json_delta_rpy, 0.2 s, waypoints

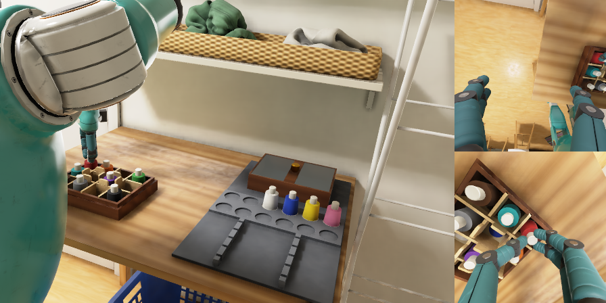R 482 87 75, 11 7 -99, 75 64 13, 8, tips 0 -12 144, 12 13 146, -12 12 146. L 442 327 209, 0 0 -100, 0 -100 0, 126, tips 0 75 145, 12 -74 147, -12 -74 147. Base. Camera -318 -494 498, 90 22 -38, 27 -96 8

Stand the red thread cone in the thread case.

{"right": {"position": {"x": -1.1, "y": 0.4, "z": -3.4}, "rotation": {"roll": 0.0, "pitch": -0.4, "yaw": 0.0}, "grip": 0.07, "thumb": {"thumb_x": 0.0, "thumb_y": -1.6, "thumb_z": 0.0}, "index": {"index_x": 0.0, "index_y": 0.5, "index_z": 0.0}, "middle": {"middle_x": 0.0, "middle_y": 0.5, "middle_z": 0.0}}, "left": {"position": {"x": 0.2, "y": -0.2, "z": 0.0}, "rotation": {"roll": -0.3, "pitch": 0.1, "yaw": 0.0}}, "base": {"forward": -0.3, "left": -0.3, "turn_left": 0.0}}
